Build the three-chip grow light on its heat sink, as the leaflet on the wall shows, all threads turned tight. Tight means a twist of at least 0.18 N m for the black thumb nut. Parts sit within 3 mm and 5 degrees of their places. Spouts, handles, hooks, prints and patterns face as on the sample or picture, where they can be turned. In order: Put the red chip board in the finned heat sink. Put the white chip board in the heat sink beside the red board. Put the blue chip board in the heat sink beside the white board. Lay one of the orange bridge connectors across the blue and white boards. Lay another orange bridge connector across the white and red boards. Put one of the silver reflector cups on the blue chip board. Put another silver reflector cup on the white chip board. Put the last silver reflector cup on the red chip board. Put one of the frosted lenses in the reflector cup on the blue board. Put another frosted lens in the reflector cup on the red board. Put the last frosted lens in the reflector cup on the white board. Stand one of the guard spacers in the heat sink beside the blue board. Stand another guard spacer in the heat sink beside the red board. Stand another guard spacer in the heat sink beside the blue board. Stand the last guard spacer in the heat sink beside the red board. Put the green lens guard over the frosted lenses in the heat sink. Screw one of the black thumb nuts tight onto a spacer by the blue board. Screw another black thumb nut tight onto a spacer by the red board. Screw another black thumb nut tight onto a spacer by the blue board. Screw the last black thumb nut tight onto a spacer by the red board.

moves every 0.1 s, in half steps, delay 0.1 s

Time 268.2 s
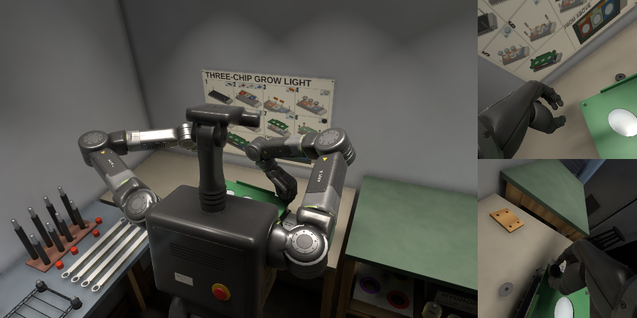C533 R532699487500600500579500439014t515526624i515564625m507544564r490542558l478541552e563626451 L460686527500600500460500408018t515470625i524437626m506437625r490460566l479461560e375631480

R501500498499598502500
R501498498499600502500
R501500498500600500500
R501500498500600500500
R501500498502600501500
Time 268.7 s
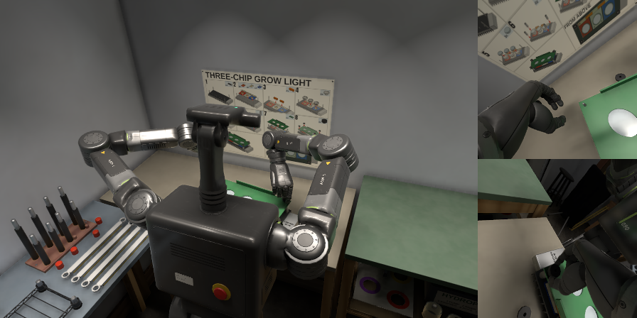C533 R532699487500600500507500400013t514526624i515565625m507544564r490542558l478541552e567632450 L461686527500600500460500408018t515470625i524437626m506437625r490460566l479461560e375631480

R501500498501600503500
R503500499499600502500
R503498499499594502500t503506499i501494499
R501498498500564500500t501502500i500498500
R501498498500524500500t500499500i500501500
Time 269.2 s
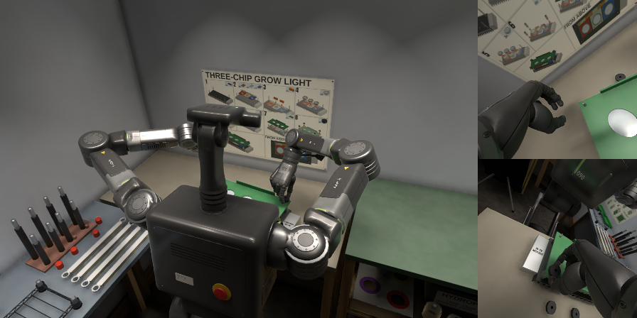C533 R532699487500600500431500427013t515527624i515565625m507544564r490542558l478541552e581633442 L461686527500600500460500409018t515470625i524437626m506437625r490460566l479461560e375631480

R501500496500466500500t500498500
R501500496501420503500t500498500i500502500
R501498498501396503500t500497500i500502500
R501498498500390500500
R501498496501388498500t500499500e436490534
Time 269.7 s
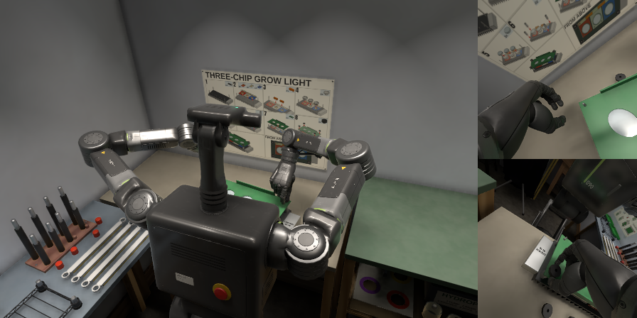C533 R532699487499600500457500410018t514524624i515568626m507544564r490542558l478541552e576634446 L461686527500600500460500408018t515470625i524437626m506437625r490460566l479461560e375631480

R503496497501390498500t500501500i500502500m500499504r500500502l500500502
R503496497501390498500m500499507r500500504
R503498499500390500500m500499507r500500504l501498504
R501498498500390500500m500500503r500500503l501499503e474462501
R501498498500390500500m499500502r500498504l500500503e479446492
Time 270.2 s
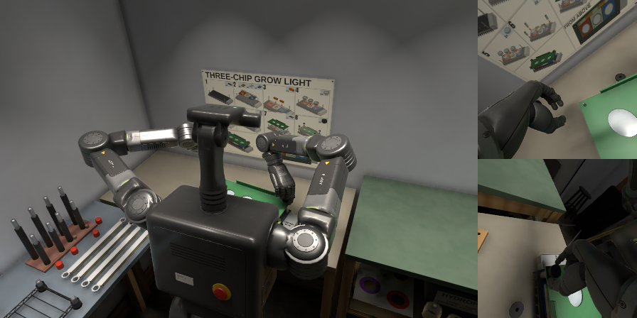C533 R532699487500600500549501413018t514524624i515570626m507543570r490542561l478541555e565631451 L461686527500600500460500409018t515470625i524437626m506437625r490460566l479461560e375631480

R501496498500390500500m499500502l500500502
R501498498500390500500r500499503
R503498499500390500500t500499500m500500502l501500501
R503498499500390500500m500501502r500500501l501500501
R503496499500388500500
